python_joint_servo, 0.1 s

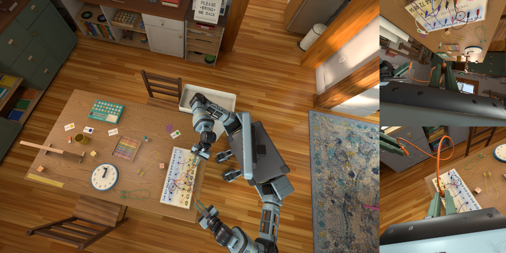R joints 149 44 -77 117 -86 73 42, 490 -88 407, 54 45 -71, 64 -77 0, 12. L joints 136 48 -74 95 120 -63 161, 566 123 410, 28 -77 -57, 94 35 0, 12. Torso joints 332. Base. Camera 600 0 1417, -16 -31 -94, -92 38 4
right.servo_j([2.600, 0.767, -1.345, 2.051, -1.504, 1.273, 0.725])
right.gripper.move(0.012)
left.servo_j([2.381, 0.838, -1.292, 1.659, 2.095, -1.094, 2.814])
left.gripper.move(0.012)
torso.move(0.332)
base.move(0.000, 0.000, 0.000)

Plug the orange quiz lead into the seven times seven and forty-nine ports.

right.servo_j([2.601, 0.766, -1.345, 2.051, -1.505, 1.273, 0.726])
right.gripper.move(0.000)
left.servo_j([2.381, 0.839, -1.291, 1.661, 2.095, -1.094, 2.815])
left.gripper.move(0.000)
base.move(0.008, -0.001, -0.013)
